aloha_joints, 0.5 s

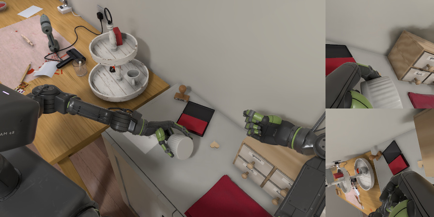R joints 58 55 -25 69 123 -92 78, 520 -298 1133, -17 98 14, 56 21 -80, 10, tips 18 29 106, 18 65 108, 6 43 75, -10 40 66, -21 39 59. L joints 60 25 -84 104 24 -27 114, 447 -148 917, -17 -88 -45, -98 19 0, 76, tips 15 -3 124, 23 -94 126, 6 -95 125, -10 -43 56, -22 -42 51. Torso joints 394. Camera 29 -353 1667, 54 36 -76, 55 -83 0
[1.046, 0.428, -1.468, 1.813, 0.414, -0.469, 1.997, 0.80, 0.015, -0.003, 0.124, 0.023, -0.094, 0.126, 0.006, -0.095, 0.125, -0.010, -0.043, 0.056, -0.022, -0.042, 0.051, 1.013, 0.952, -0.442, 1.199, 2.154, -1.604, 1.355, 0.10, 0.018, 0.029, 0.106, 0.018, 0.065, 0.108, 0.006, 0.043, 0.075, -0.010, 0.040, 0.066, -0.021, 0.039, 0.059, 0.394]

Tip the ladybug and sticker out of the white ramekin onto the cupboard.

[1.426, 0.357, -1.673, 1.779, 0.777, -0.653, 1.798, 0.64, 0.017, -0.026, 0.123, 0.023, -0.083, 0.126, 0.007, -0.083, 0.125, -0.010, -0.042, 0.056, -0.021, -0.041, 0.051, 1.012, 0.953, -0.441, 1.201, 2.154, -1.603, 1.356, 0.10, 0.018, 0.029, 0.106, 0.018, 0.065, 0.107, 0.006, 0.043, 0.075, -0.010, 0.040, 0.066, -0.021, 0.039, 0.059, 0.394]
